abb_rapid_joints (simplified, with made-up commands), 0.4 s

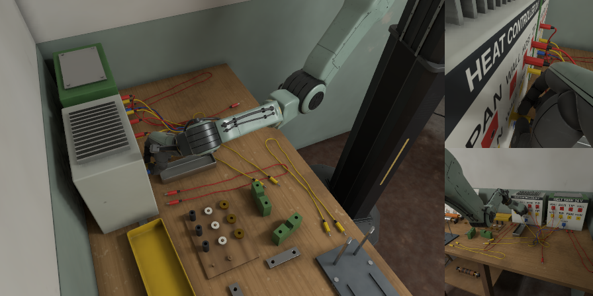R joints -29 36 66 -43 -85 113, 772 204 98, 49 12 -86, 23 -97 -1, 0, tips 19 50 128, 24 73 131, 8 54 74, -14 52 66. Torso joints 690. Base. Camera 646 813 827, -10 -66 -74, -99 15 -1
MoveAbsJ [-28.6,35.7,65.7,-43.2,-84.9,113.1], v10, fine, tool0;
g_MoveTo 0.0;
Set_thumb [19.3,49.9,127.7];
Set_index [23.8,73.4,130.8];
Set_middle [8.3,54.4,74.1];
Set_ring [-13.8,52.4,65.7];
Set_torso [690.3];
Set_base [0.0,0.0,0.0];

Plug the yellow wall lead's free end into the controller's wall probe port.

MoveAbsJ [-28.7,35.5,66.2,-43.2,-85.0,112.8], v10, fine, tool0;
Set_thumb [22.4,61.1,121.8];
Set_index [25.8,62.4,124.9];
Set_middle [8.3,54.4,74.5];
Set_ring [-13.8,52.3,66.3];
Set_base [0.2,0.0,0.0];
